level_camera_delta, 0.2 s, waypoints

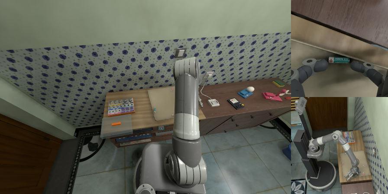R 448 781 592, 21 98 3, 43 -6 -90, 48, tips 0 -37 158, 30 123 159, 0 34 160, -30 122 159. Base. Camera 1652, 0 78 63, 100 0 0

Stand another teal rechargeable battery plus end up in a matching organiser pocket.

R499502500500500500501t500500500i500503498m500500500r500503497 B500500500
